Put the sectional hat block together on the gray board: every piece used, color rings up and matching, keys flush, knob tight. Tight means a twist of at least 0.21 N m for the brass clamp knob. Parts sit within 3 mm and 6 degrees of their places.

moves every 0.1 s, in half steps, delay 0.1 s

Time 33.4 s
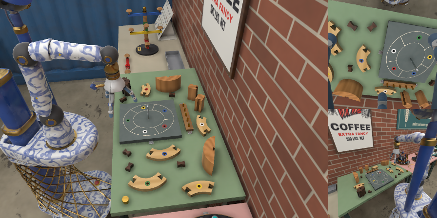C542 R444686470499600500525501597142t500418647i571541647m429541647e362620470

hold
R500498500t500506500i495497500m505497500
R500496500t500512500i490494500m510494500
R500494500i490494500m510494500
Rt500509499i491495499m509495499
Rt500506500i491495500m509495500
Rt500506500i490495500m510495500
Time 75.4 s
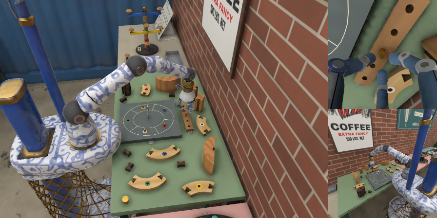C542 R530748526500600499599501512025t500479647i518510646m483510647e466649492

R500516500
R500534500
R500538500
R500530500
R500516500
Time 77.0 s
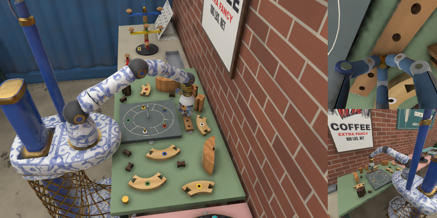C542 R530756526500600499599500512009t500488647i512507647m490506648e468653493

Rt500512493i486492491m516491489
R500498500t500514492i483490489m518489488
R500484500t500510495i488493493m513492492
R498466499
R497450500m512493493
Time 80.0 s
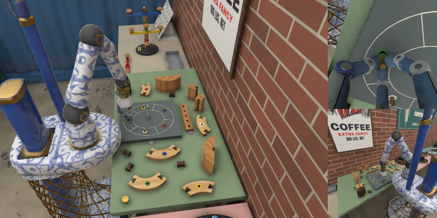C542 R442750517500600499599500512006t500489646i511506646m492505646e424612491

hold
R501502498
R501506498m512493493
R500506500
R500504500
R498506499
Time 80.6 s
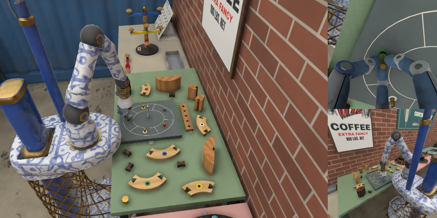C542 R443751517500600499599500512007t500489646i511506646m491505646e425612492

R498508499
R500510500
R500510500
R501510498
R500510500
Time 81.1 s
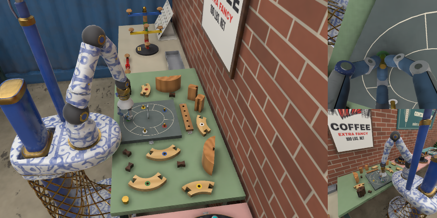C542 R442753517500600499599500512007t500489646i511506646m491505646e426614493

R500512500m511494494
R500508500t500505498i494496497m505497497
Rt500499500i500500501m500499500
R500500500i501500500m499500500
Rt500498500i501501500m499501500
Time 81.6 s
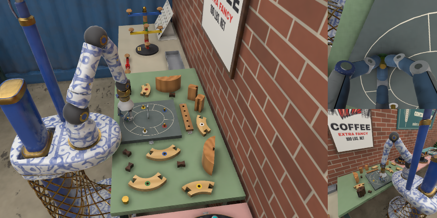C542 R442755517500600499599500512009t500487647i512507647m490505647e427615495

Rt500498499i502501499m498501499
Rt500497499i503502499m497502499
Rt500496500i505503500m494503500
Ri503502500
Rt500497501i501501501
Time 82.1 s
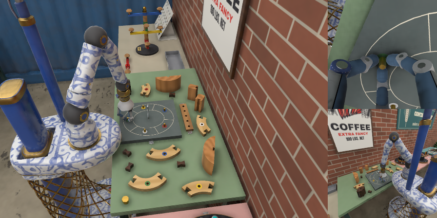C542 R442755517500600499599500512016t500484646i515508646m487507646e427615495

hold
Rt500499500
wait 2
R500476500
R501454498
R501440496500502500500
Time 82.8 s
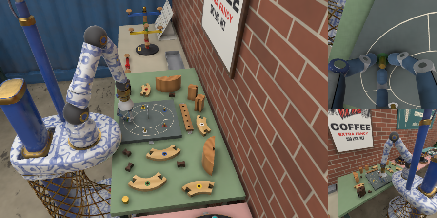C542 R443753517500600499599500512021t500481647i516509647m484509647e426614494

R506440492499504502500t500497500i503501500m498502500
R528454468499508502500t500492500i507504500m493504500
R552474439500508500500t500487500i512507500m489507500
R565490422500508500500t500483500i515509500m485509500
R569496417498510499500t500482500i517510500m484510500
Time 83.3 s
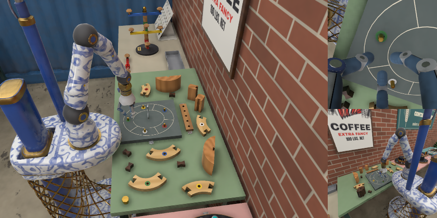C542 R448741510500600500600500507034t500474647i521512647m479512647e422607480

R572500417498510499500t500482500i517510500m483510500
R572500417498508499500t500484500i515509500m485509500
R573500415498508499500
R570500415498510499500
R573498415498510499500
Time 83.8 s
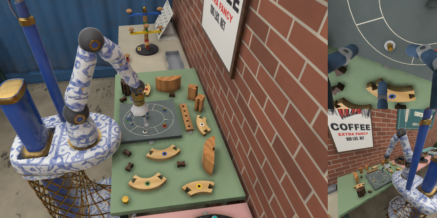C542 R467740488499600500600501499085t500449647i543525647m457525647e430607471

R572498417498508499500
R572500417498508499500
R570500415500508500500
R570500415500510500500
R570500415498510499500
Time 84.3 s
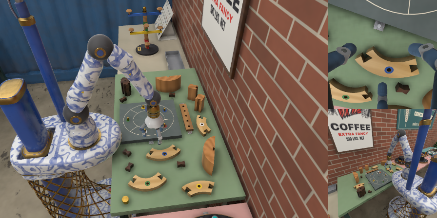C542 R488740463499600500599501490089t500448647i545527647m455526647e442611460

R572500417498508499500
R572498417498508499500
R571498418498510499500
R571500418498510499500
R572500417498508499500
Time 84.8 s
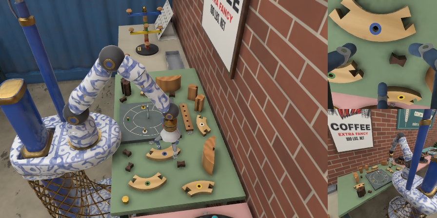C542 R507740441499600500598501481089t500448647i545527647m455526647e453619451

R570500415498508499500
R570498415500508497500
R570500415500510497500
R568508419498510499500
R564520426498510499500
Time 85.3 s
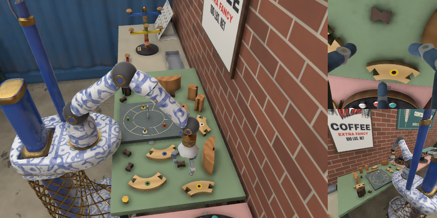C542 R524740421499600500597501474089t500448647i545527647m455526647e463629443

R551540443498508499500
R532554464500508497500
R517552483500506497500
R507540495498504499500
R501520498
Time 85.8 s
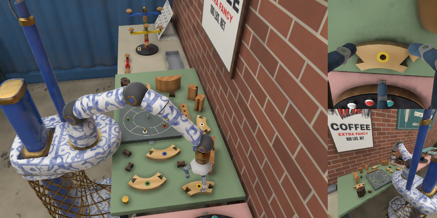C542 R535750408499600500594501467089t500448647i545527647m455526647e472645435

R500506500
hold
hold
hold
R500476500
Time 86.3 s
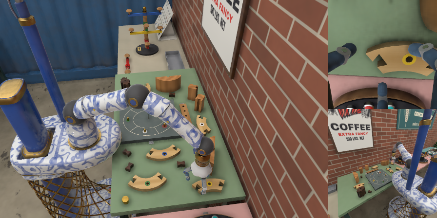C542 R536753407499600499594501466089t500448647i545527647m455526647e473647435

R502452501
R507426503
R513418503
R513456503
R510504503
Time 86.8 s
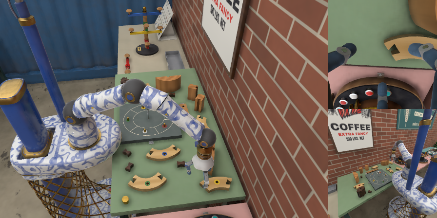C542 R537740408499600499594501466089t500448647i545527647m455526647e470641436

R506538502502502501500
R503546500
R500548500
R500546500
R500540500
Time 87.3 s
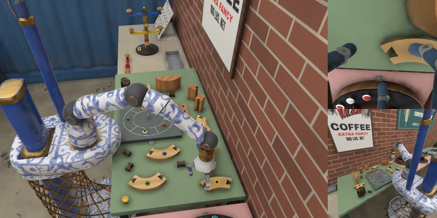C542 R539748408498600500594501466089t500448647i545527647m455526647e473648435

R500528500
R500514500
R500504500
hold
hold
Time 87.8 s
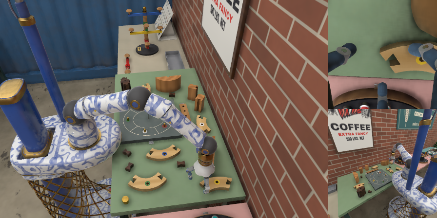C542 R539753408499600500594501466089t500448647i545527647m455526647e474650435

R500478500
R500454500
R499432502
R497426500500494500500
R500434500500472500500
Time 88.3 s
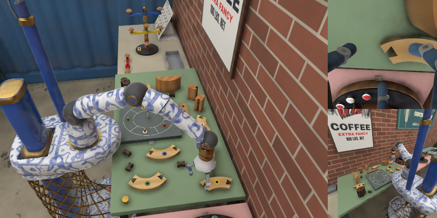C542 R539743408499600500594501466089t500448647i545527647m455526647e472645436

R503452497500450500500
R513474490499436502500
R523494485499432502500
R531510481499432502500
R535518479498434499500
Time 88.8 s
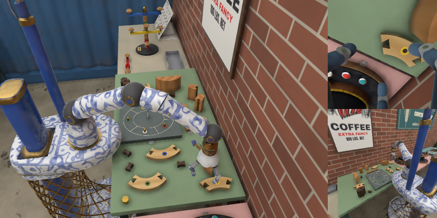C542 R543735405499600499598502522089t500448647i545527647m455527647e471646432

R535524485498432499500
R535524492498432499500
R532524502498432499500
R528524513498432499500
R525522523498432499500
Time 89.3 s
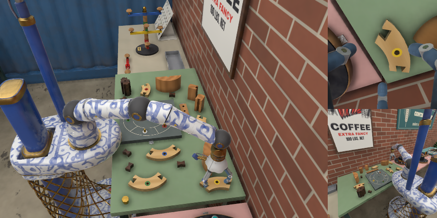C542 R552741404500600498565502576089t500448647i545527647m455527647e476659429

R525524530498432499500
R521526532498432499500
R516528528498434499500
R512530520500438497500
R510532513500444497500
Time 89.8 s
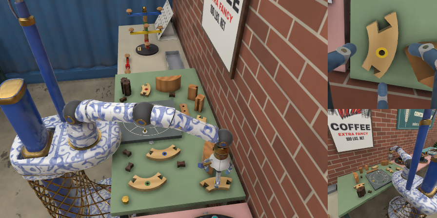C542 R556748411502600498515502599089t500448647i545527647m455527647e478665430

R505528507500456500500
R502520504500468500500
R499512502501482498500
hold
R500498500
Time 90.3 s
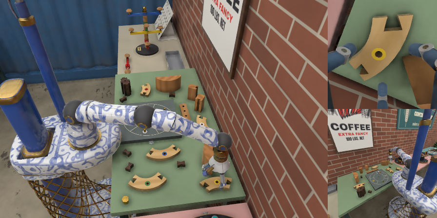C542 R557753413503600499484501599089t500448647i545527647m455527647e479669430

hold
R500502500
R500518500
R500532500
R500536500
R499532502
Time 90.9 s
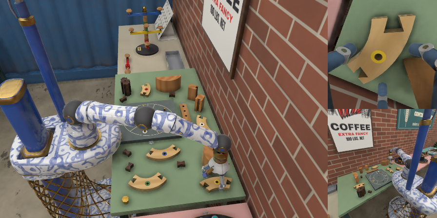C542 R558757413503600499484501599089t500448647i545527647m455527647e479671430

R500520500
hold
hold
Rt500503500i498499500m502498500
Rt500508500i493496500m507496500
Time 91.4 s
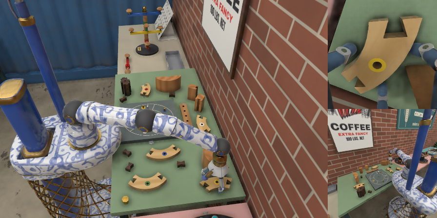C542 R557762413503600499484501599089t500448647i545527647m455526647e479674430

Rt500512500i490494500m510494500
Rt500512500i490494500m510494500
Rt500507500i494496500m506496500
Rt500505498i493495498m506496498
Rt500512497i485489496m514491496
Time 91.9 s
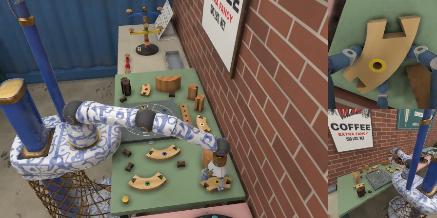C542 R557761413503600499484501599071t500457647i538523647m463522647e479674430

Rt500518495i479485493m521487493
R500498500i482487494m518487494
R500492500t500523494i483485494m516485494
R499482502t500522495i486484495m510486496
R497462500i488483495m509485496
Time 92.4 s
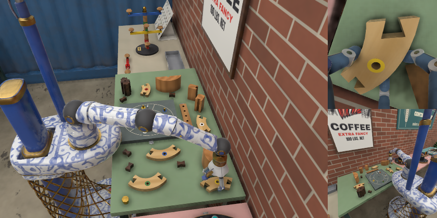C542 R557760413503600499484501599061t500456647i530522645m472521645e479673430

R498442499499498502500
R500418500i489482495m509484496
R499402504500498500500
R492398519500496500500i490481495m508484496
R485406542500496500500
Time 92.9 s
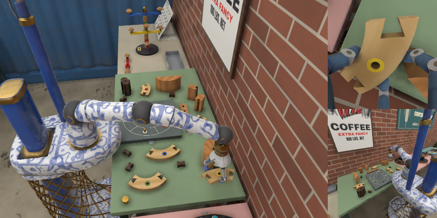C542 R557739414503600499482502598061t500455647i530521646m472519645e476659431

R476436571500496500500i491481495m506484496
R467468592
R463492601502496501500
R462504605t500524494i492482495m505484496
R463508604500498500500
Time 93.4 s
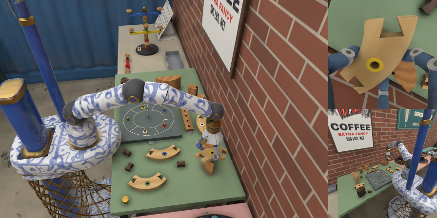C542 R549730438504600499479502598061t500454647i530520646m472519645e470640440

R465508605500498500500i493481495m504484496
R462508605500496503500
R463508604500496503500m503484497
R463508604
R463506606500498500500
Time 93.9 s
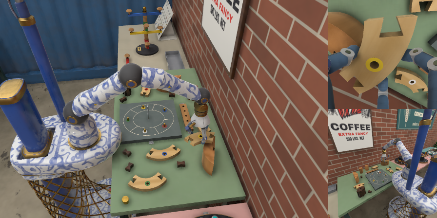C542 R539733466503600498477502597062t500454647i531519646m471518645e466632452

R463506606500496500500
R462508605
R463508604502498501500
R463508604502496501500
R462508605
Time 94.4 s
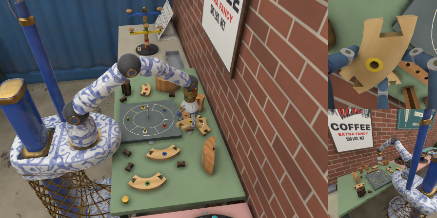C542 R530735491503600498475502597062t500454647i531519646m471518645e464630463

R457508601500496500500
R450508598
R442506595503498500500
R434506588503496500500
R425506581
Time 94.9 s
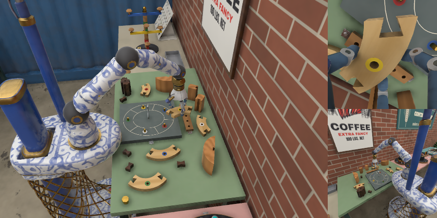C542 R517737517504600499472502596062t500454647i531519646m471518645e460630476

R417504575500498500500e462484547
R412502565500498500500
R405502555500496500500
R402502549500496500500
R398502544
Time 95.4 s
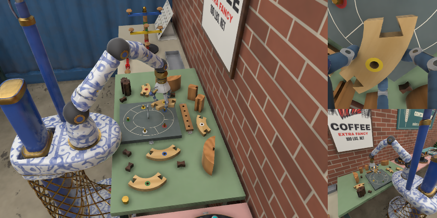C542 R491738536505600499469502595062t500454647i531519646m471518645e448624489

R398502541500496503500
R398502541
R403506538
R425520530500498500500
R452536518500496500500
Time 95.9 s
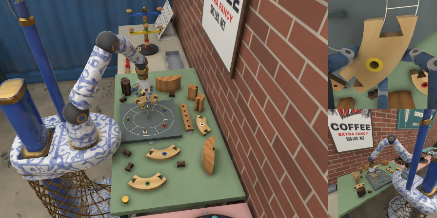C542 R467740546504600499467502594062t500454647i531519646m471518645e439620494

R478540508
R495534503
R500518500
hold
hold
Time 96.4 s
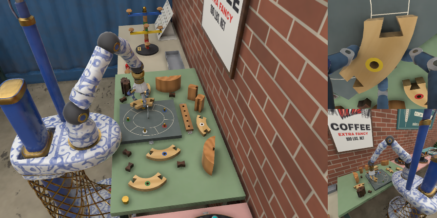C542 R463748548504600499466502594062t500454647i531519646m471518645e438624499

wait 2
R500500500
R497504500498502499500
R497506500497504497500
R499506502
R500506500
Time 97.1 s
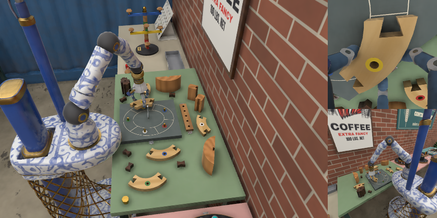C542 R463749548505600498467504594062t500454647i531519646m471518645e438624500

R501508498
R500508500
R500508500
R500510500
R501510498
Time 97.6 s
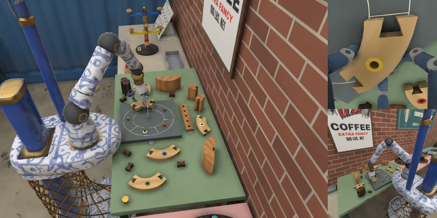C542 R463752548505600498467504594062t500454647i531519646m471518645e438626502

R500510500
R498510499
R498510499
R500510500
R500508500t500513498i495493499m503495499
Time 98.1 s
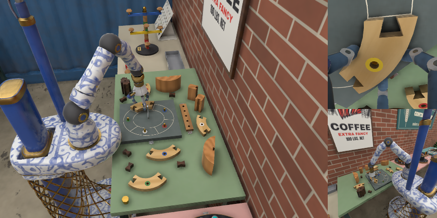C542 R463754548505600498467504594062t500454647i531519646m471518645e439627503

R500504500t500501500i499500500m501500500
Rt500499500i501500500m499500500
Rt500498500i502500500m498500500
Rt500498500i503500500m497500500
Rt500498500m497501500
Rt500495499i509504500m490505500
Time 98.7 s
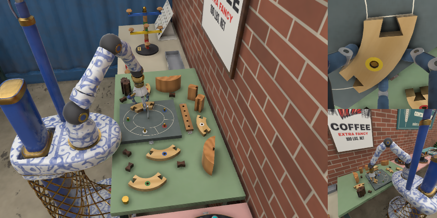C542 R463755548505600498467504594067t500450647i532521646m470519646e439628503

Rt500496500m489505501
Rt500499500i508503501
Rt500502500
Rt500504500
Rt500504500
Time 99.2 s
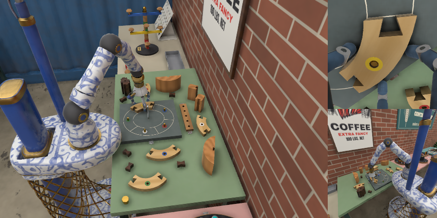C542 R463755548505600498467504594083t500448647i542524647m459524647e439628503

hold
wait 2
R500488500
R500474500
R500466500
R500462500
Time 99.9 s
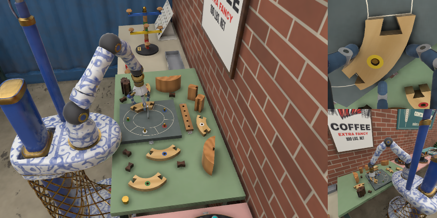C542 R463753548505600498467504594081t500451647i542524647m458524647e439626502

R500452500499504502500
R505442497499510502500t500497500i502501500m497501500
R530446485500518503500t500496500i504502500m496502500
R558458472500522503500
R581480460500522503500
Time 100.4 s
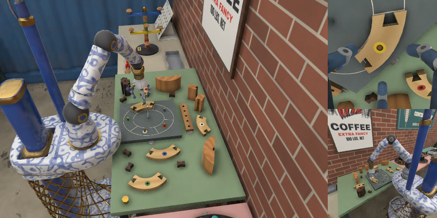C542 R465740547504600498474503597085t500449647i543525647m457525647e437620496

R593500454500522500500
R597510452500522500500
R600510452500522500500
R600510452502522501500
R600510452502522501500
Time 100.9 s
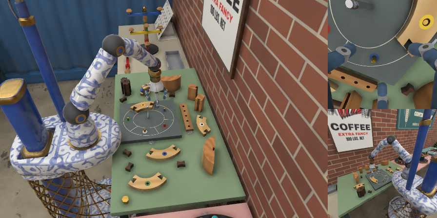C542 R489739535502600497494503600089t500447647i546526647m455526647e447623490

R598510451500520500500
R598510451501520498500
R599510454501522498500
R599510454500522500500
R598510451500520500500
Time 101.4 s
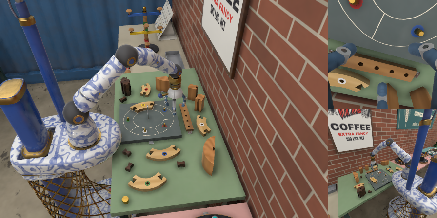C542 R516741522501600498514502599089t500447647i546526647m455526647e460633485

R598510451503520500500
R597510452503522500500
R595512455501522498500
R578524463501520498500
R557536474501518498500
